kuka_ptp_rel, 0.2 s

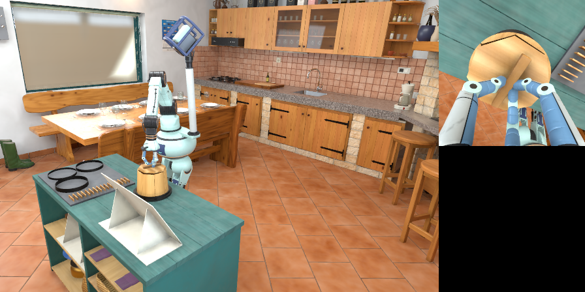R joints -44 40 88 -6 43 141, 422 408 181, 8 6 -99, -5 -100 -7, 10, tips 0 -19 146, 8 7 143, -7 7 143. Torso joints 311. Base. Camera 1343 1824 897, -68 -65 -34, -70 72 3

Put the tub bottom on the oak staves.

PTP_REL {A1 0.63, A2 2.27, A3 -3.08, A4 2.23, A5 3.14, A6 -2.14}
GRIP(0.0)
